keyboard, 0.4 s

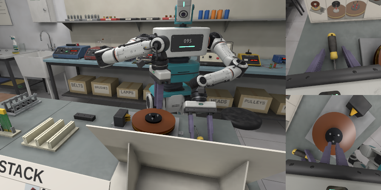R 66 332 630, 0 100 0, -26 0 96, 16. L 237 445 517, -6 75 -66, -100 0 8, 62. Base. Camera 463, 0 41 91, 100 1 0

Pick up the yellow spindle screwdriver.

L> x41
